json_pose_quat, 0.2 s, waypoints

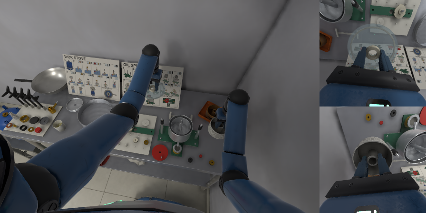R 546 -229 236, 0 0 -100, -11 99 0, 30. L 687 156 300, 0 0 -100, 10 100 0, 38. Base. Camera 103 12 951, 58 10 -81, 17 -98 0
{"right": {"position": [0.546, -0.229, 0.236], "rotation": [0.000, -0.053, 0.999, -0.001], "gripper": 0.030}, "left": {"position": [0.687, 0.156, 0.300], "rotation": [0.001, -0.050, -0.999, 0.000], "gripper": 0.038}, "base": [0.000, 0.000, 0.000]}

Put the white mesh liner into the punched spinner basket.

{"right": {"position": [0.576, -0.198, 0.259], "rotation": [0.001, -0.057, 0.998, -0.001], "gripper": 0.000}, "left": {"rotation": [0.002, -0.051, -0.999, 0.000], "gripper": 0.000}}
